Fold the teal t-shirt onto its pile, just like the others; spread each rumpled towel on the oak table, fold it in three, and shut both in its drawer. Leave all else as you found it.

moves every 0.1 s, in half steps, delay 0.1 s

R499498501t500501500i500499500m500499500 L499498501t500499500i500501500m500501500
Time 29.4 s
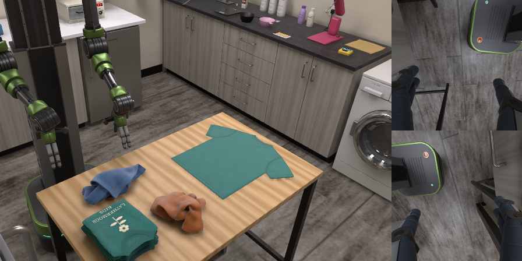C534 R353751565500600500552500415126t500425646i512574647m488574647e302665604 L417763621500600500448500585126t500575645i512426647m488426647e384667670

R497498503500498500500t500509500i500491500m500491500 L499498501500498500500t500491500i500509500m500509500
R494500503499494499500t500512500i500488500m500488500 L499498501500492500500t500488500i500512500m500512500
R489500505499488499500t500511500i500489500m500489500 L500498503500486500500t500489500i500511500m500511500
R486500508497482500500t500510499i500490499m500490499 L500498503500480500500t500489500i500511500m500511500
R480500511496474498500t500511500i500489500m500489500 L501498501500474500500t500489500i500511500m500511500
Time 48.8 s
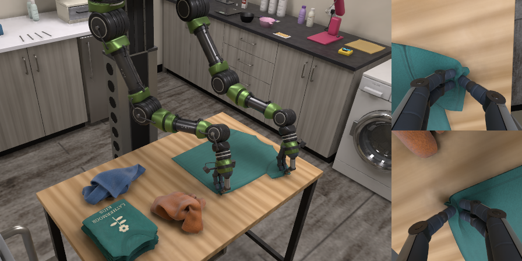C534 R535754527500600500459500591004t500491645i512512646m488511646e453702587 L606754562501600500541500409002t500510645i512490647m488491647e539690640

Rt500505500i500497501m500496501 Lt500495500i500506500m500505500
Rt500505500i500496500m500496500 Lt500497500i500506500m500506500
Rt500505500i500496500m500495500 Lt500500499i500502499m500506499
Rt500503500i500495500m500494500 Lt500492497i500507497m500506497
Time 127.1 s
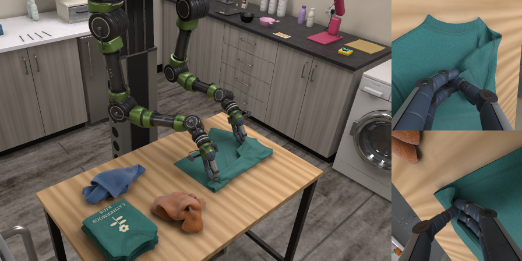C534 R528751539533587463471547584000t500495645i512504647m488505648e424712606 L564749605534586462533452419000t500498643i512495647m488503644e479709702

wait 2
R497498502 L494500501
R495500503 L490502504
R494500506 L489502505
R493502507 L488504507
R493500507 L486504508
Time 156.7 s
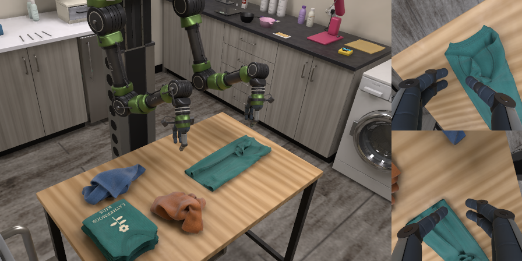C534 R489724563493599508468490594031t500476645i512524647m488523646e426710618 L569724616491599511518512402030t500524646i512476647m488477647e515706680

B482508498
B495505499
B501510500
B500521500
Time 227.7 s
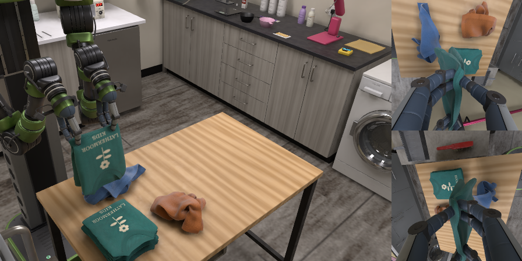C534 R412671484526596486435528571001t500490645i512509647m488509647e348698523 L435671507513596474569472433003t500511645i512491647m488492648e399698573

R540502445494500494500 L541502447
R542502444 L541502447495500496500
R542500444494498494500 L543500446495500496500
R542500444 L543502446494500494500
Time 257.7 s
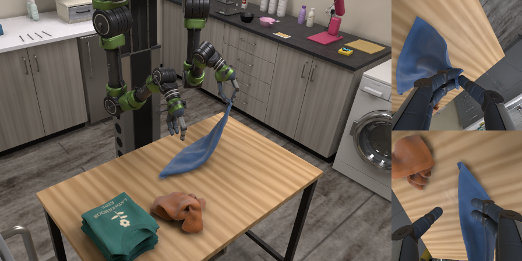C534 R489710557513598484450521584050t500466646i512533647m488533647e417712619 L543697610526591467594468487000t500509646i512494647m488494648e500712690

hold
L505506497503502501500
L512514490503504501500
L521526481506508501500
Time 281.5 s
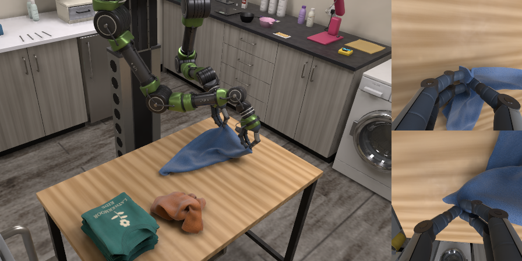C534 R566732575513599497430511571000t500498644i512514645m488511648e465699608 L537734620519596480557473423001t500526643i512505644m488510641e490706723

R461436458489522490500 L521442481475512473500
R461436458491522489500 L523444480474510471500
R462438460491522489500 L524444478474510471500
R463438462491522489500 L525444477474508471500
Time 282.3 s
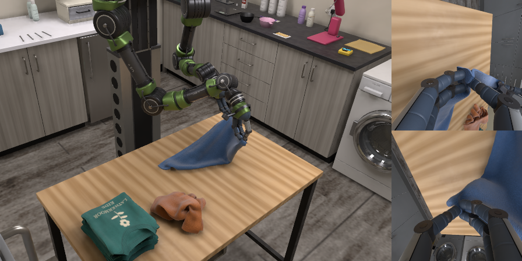C534 R556713562522596482451526583000t500498644i512514645m488511648e460701607 L546717612542578453536438430001t500526643i512506643m488510641e486704729

R472444468492520488500 L530450466469506467500t500472489
R474444467492520488500 L532450465468508466500
R477444467491520487500 L533450462470508465500
R478444469491520487500 L534450461472510464500
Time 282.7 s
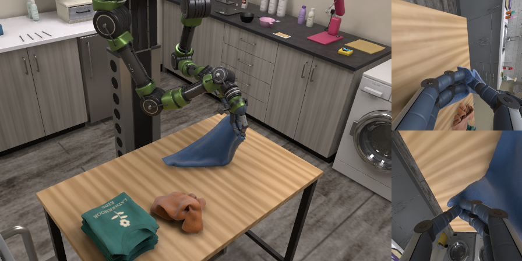C534 R552704556525594476462533587000t500498644i512514645m488511648e460702606 L551709606552560439521422441001t500526644i512506643m488510641e485704728

R480444470491520487500 L534450461474510464500t500472488
R482444471491520487500 L536450460479510464500
R483444470494520487500 L538448459483510463500
R484444472494518487500 L539446458485510462500
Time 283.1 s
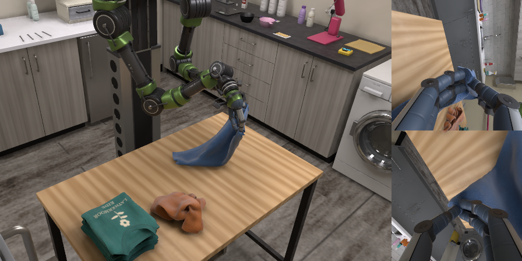C534 R549695551529590469475539589000t500498644i512513645m488510648e460701605 L557700599558541430502413451001t500526644i512506643m488510640e484705723

R485444469496518486500 L541444457492510462500
R488444470496518486500 L540444455497510462500
R489442469497516485500 L542444454504510462500
R490442470497516485500 L542444454508510461500m500512493
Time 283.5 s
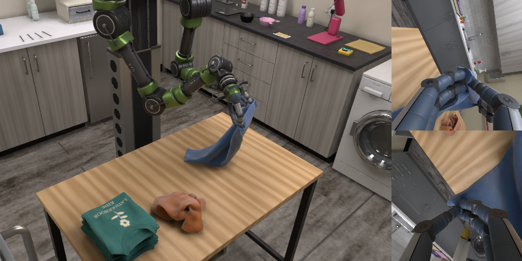C534 R548686546533587464487542590000t500498644i512513645m488510648e463700604 L564692592561525425482412456001t500526644i512506643m488510640e486709714

R492444469496516483500 L543442453514510462500
R495444470496516483500 L543442453517508463500
R499444469496516483500 L543442453519506464500
R502444470496516486500 L543442453522504464500
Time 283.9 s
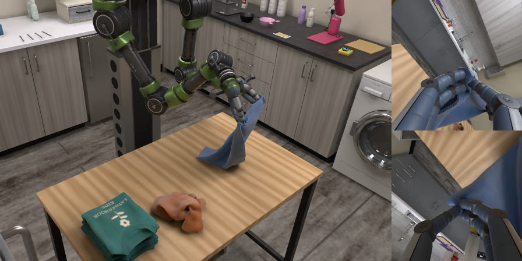C534 R547678541537584459498544590000t500498644i512513645m488510648e466698601 L571682584562517423462421451000t500526644i512506643m488510640e492711702

R507446470496516486500 L544442455525504465500
R510446467497514488500 L544442455528504465500
R513448465499512487500 L546442454530504466500
R515448464499510487500 L547440451533504467500
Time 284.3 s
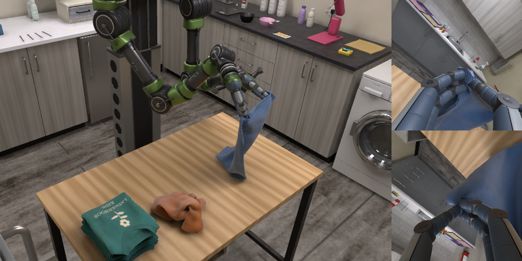C534 R549669536539580455509546589000t500498644i512513645m488510648e470694599 L578674576563516424447437443000t500525644i512505644m488511640e501712690

R518448462497510485500 L547440451533504469500
R520448461497510485500 L547440451534502471500
R523450461497510488500 L545444452531502475500
R524452463497510488500 L543446453530502480500
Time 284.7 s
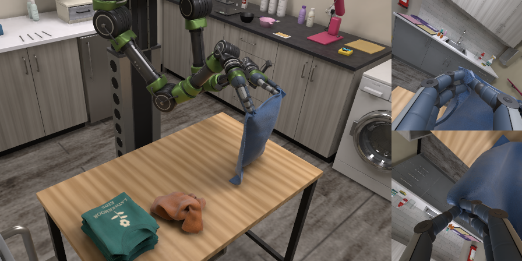C534 R552661530543576452517545587000t500498644i512513645m488510648e475689595 L586665568564518426437458435000t500525644i512505644m488511640e513710677

R527456464498508489500 L543450456528502484500
R527458461497506492500 L543452456527502490500
R527460461497504492500 L541454457525500494500
R527464461 L539456458523500495500
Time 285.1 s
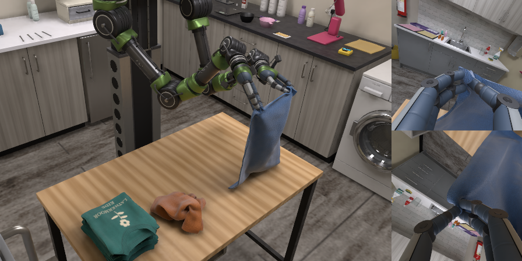C534 R557655524544574449523545586000t500498644i512514645m488510648e480684592 L594657561565524428433474430000t500525644i512505644m488511640e524705664

R527466464498502494500 L538460459522502498500
R528468465497502495500 L534464461522502498500
R524472468497502495500 L530468466519502500500
R522476471 L526474471516502499500
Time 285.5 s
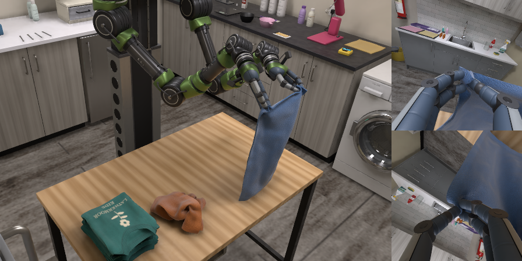C534 R562649518546572448525546585000t500498644i512514645m488510648e484678588 L600652554565532431432484428000t500525644i512505644m488511640e533698653

R515482476498502497500 L521478477513502501500
R512486482 L517482482
R507490488 L510486489506502501500
R501492494499500498500 Li500516489
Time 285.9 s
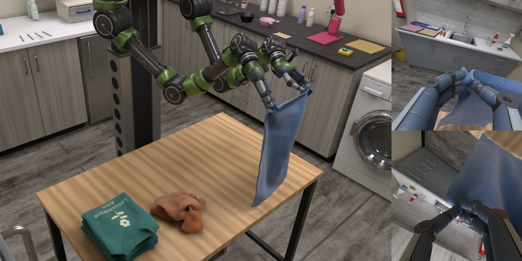C534 R565647514546571447527546585000t500498644i512514645m488510648e486674586 L604649550564537433432489428000t500524643i512507643m488510640e539692647

hold
hold
hold
hold
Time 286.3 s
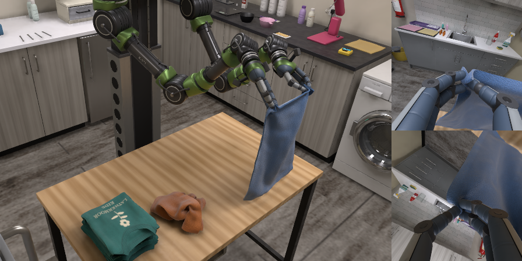C534 R565646513547570447527546584000t500498644i512514645m488510648e486674585 L604648550564538433431489428000t500524643i512507643m488510640e540690645

hold
hold
R497498502
hold
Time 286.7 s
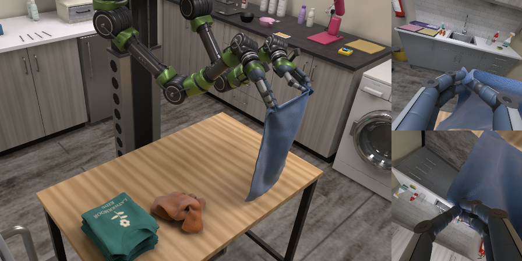C534 R565646513547570447527546584000t500498644i512514645m488510648e486674585 L604648550564538433431489428000t500524643i512507643m488510640e540690645

hold
hold
hold
hold
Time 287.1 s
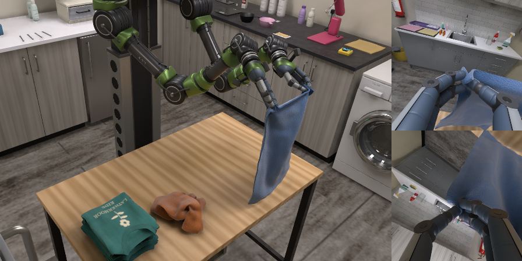C534 R565646513547570447527546584000t500498644i512514645m488510648e486674586 L604648550564538433431489428000t500524643i512507643m488510640e540690645

hold
hold
hold
hold
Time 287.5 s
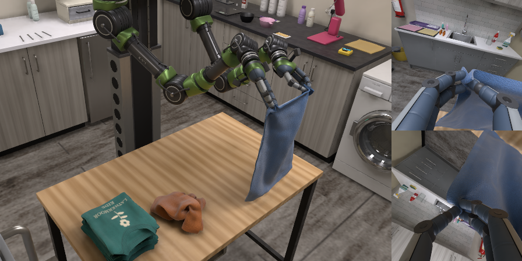C534 R565646513547570447527546584000t500498644i512514645m488510648e486674586 L604648550564538433431489428000t500524643i512507643m488510640e540690645

hold
hold
hold
hold
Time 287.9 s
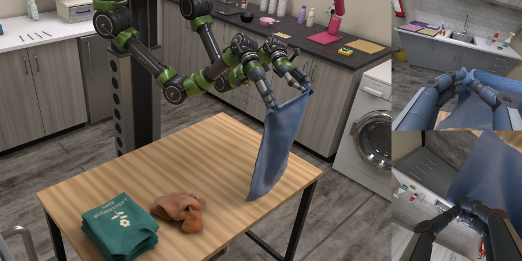C534 R565646513547570447527546584000t500498644i512514645m488510648e486674586 L604648550564538433431489428000t500524643i512507643m488510640e540690645

hold
hold
hold
hold
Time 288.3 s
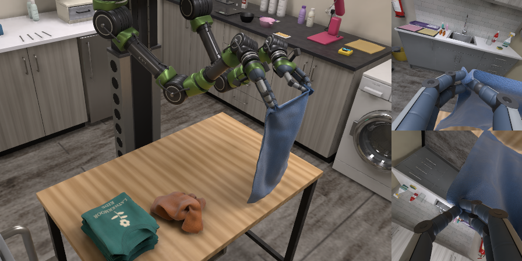C534 R565646513547570447527546584000t500498644i512514645m488510648e486674586 L604648550564538433431489428000t500524643i512507643m488510640e540690645

hold
hold
hold
hold
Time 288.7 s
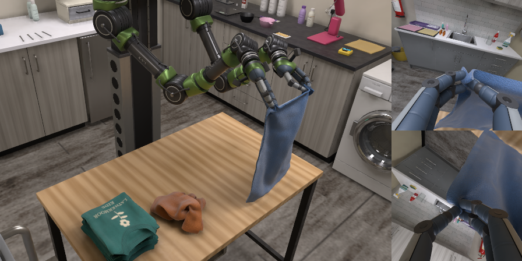C534 R565646513547570447527546584000t500498644i512514645m488510648e486674586 L604648550564538433431489428000t500524643i512507643m488510640e540690645

hold
hold
hold
hold
hold
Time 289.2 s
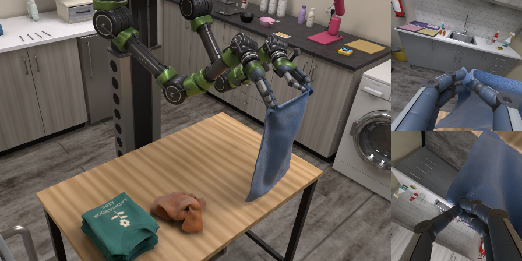C534 R565646513547570447527546584000t500498644i512514645m488510648e486674586 L604648550564538433431489428000t500524643i512507643m488510640e540690645

hold
hold
hold
hold
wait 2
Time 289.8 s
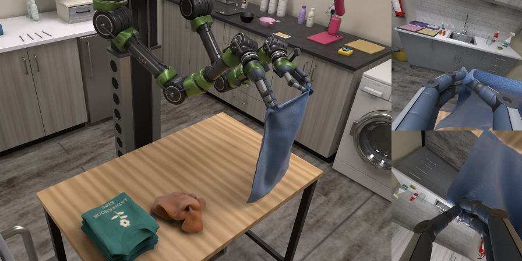C534 R565646513547570447527546584000t500498644i512514645m488510648e486674586 L604648550564538433431489428000t500524643i512507643m488510640e540690645

hold
hold
hold
hold
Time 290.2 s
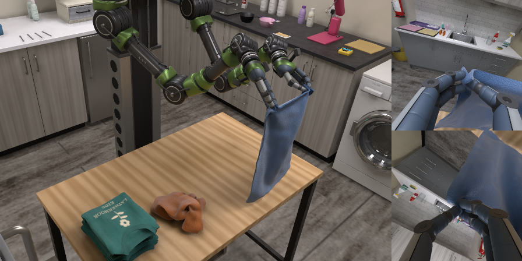C534 R565646513547570447527546584000t500498644i512514645m488510648e486674586 L604648550564538433431489428000t500524643i512507643m488510640e540690645

hold
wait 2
R503498491499500498500 L506498491501500497500
R511496481498500497500 L515496479500502496500
R522496464496502493500 L528496463500504493500
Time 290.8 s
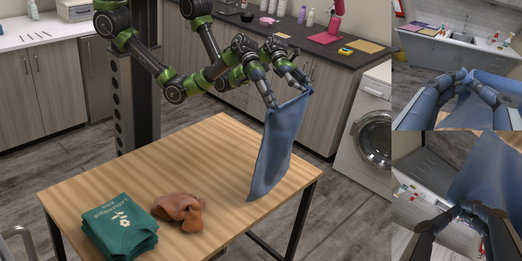C534 R566646513547570446527546584000t500498644i512514645m488510648e486674585 L605648549564537433431490428000t500524643i512507643m488510640e540690645

R533498452493502490500 L538494449501506490500
R541500442492502488500 L547496441502506489500
R544500439491502487500 L551498436503506486500
R545506437491502487500 L551502436503508486500
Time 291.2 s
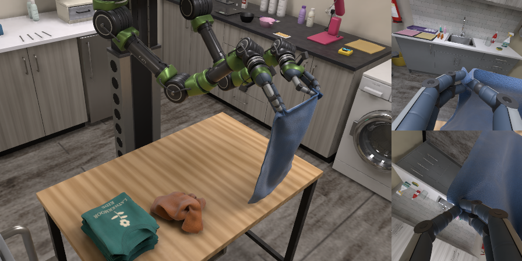C534 R571646505550566444530548583000t500498644i512514645m488510648e487671583 L611648541564535432429494430000t500524643i512507643m488510640e543686642

R545512440489502486500 L550508437501508487500
R543520441490500488500 L547516441500506488500
R542528447491500489500 L546526446
R536536453492500491500 L539536453497502492500
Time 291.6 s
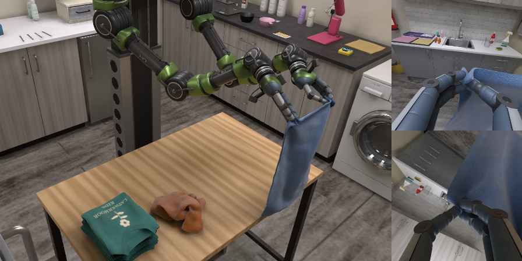C534 R579648495553560440534550580000t500498644i512514645m488510648e489667580 L620650531564531429426499433000t500524643i512507643m488510640e548679637

R531546463492500491500 L533544462497500495500
R519552478493500493500 L520552475
R508556490 L508556490
R492562505 L493562507
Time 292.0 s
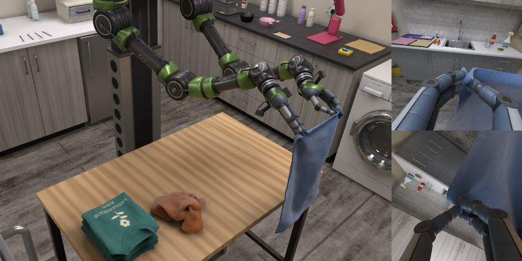C534 R584656489556555438537551578000t500498644i512514645m488510648e489665578 L625657525564529429426500433000t500524643i512507643m488510640e550676635

R480564520501500502500 L480562520501500502500
R467564533 L470562534504500502500
R459560543505500504500 L459558543505500504500
R451554553506500506500 L451556553506500506500
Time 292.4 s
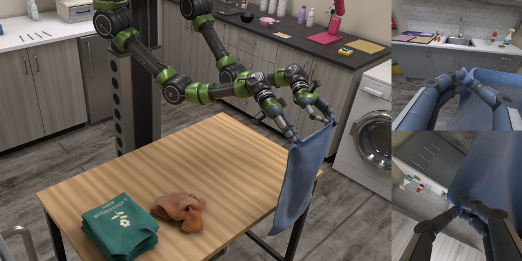C534 R582666492556555438536551578000t500498644i512514645m488510648e486671580 L623667528564530429426500433000t500524643i512507643m488510640e547681639

R447550558507500507500 L445550559507500507500
R443544563508500509500 L443544563507500507500
R440542565510500508500 L441542567510500508500
R436540567510500508500 L437540569510500508500
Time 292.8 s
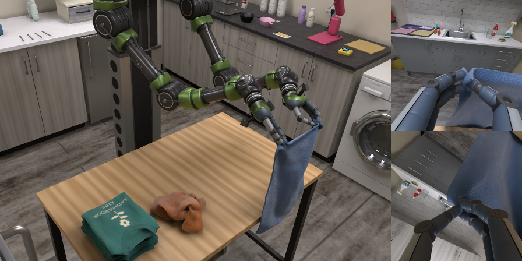C534 R574674501553560440534549580000t500498644i512514645m488510648e480681585 L614676537563535430426500433000t500524643i512507643m488510640e541690646

R436540570510500508500 L436538570510500508500
R434540571507500507500 L434538571509500506500
R434540571506500506500 L434540571507500507500
R434544571506500506500 L435544573507500507500
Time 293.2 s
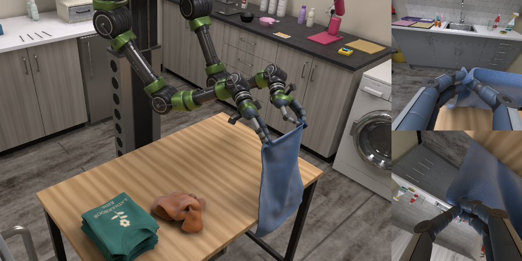C534 R564681512551564443532547582000t500498644i512514645m488510648e472690591 L605682548561541432426500433000t500524643i512508643m488510640e533698654

R436546570506500506500 L437546572507500507500
R436548570506500506500 L437548572506500506500
R436550570506502506500 L436550570508500505500
R436552570506500506500 L436552570508500505500
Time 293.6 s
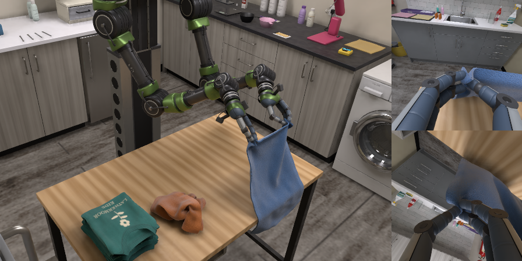C534 R554688523549568445531545584000t500498644i512514645m488510648e463698598 L595690559560546434426500433000t500524643i512508643m488510641e525705663

R436554570506500506500 L436552570507500507500
R435556568505500504500 L436554570507500507500
R436556570505500504500 L437556572507500507500
R434556571505500504500 L437558572506500506500
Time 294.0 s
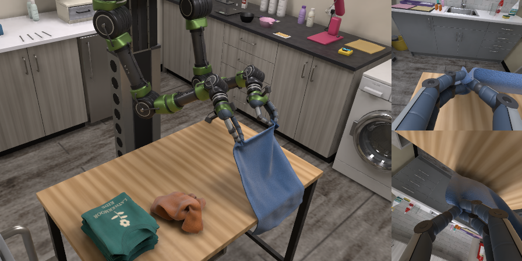C534 R544697534548570447530543585000t500498644i512514645m488510648e452705605 L585699570558550436426500433000t500524643i512508643m488510641e516709674

R434558571505500504500 L435558573506500506500
R434558571505500504500 L434558571506500506500
R434558571 L434558571506500506500
R434558571503502505500 L434558571505500504500
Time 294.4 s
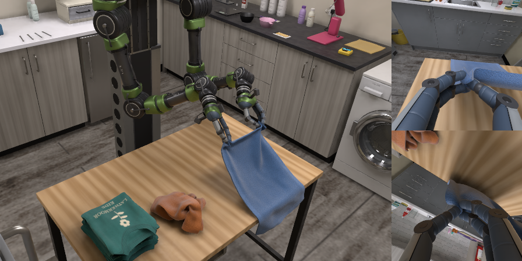C534 R534707545546573449529542586000t500498644i512514645m488510648e440709611 L575708581556554437426500433000t500523643i512508643m488510641e505712686

R434558571503500505500 L435558573505500504500
R434558571 L435558573505500504500
R435560573504500502500 L435556573505500504500
R435558573504500502500 L435556573506500506500
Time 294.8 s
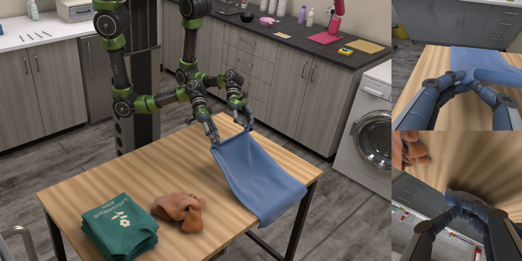C534 R524716557545574450528541587000t500498644i512514645m488510648e427712616 L565718593555557439426500433000t500523643i512508643m488510641e494712698

R434558571505500504500 L435556573506500506500
R436556570 L437556572506500506500
R436556570505500504500 L437556572505500504500
R436554570505500504500 L437556572505500504500
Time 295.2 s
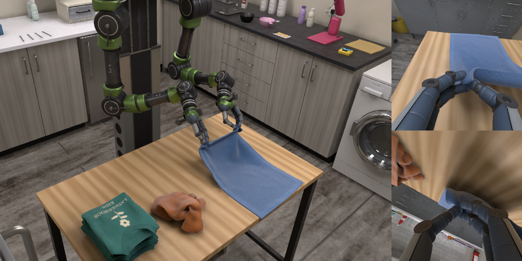C534 R514725568544576451528540587000t500498644i512514645m488510648e413712618 L555727604553560441426500433000t500523643i512508643m488510641e483709711

R436552570 L435554573505500504500
R436552570505500504500 L436552570505500504500
R437550569505500504500 L436550570505500504500
R440548565505500504500 L439548568505500504500
